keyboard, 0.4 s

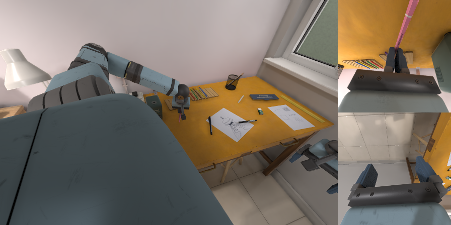R 446 420 189, 0 100 0, -43 0 90, 94. L 69 541 623, 4 95 32, -99 0 12, 6. Camera 602, 0 67 74, 100 0 0

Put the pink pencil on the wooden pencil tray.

L> a33 f12 w99 q20 x6
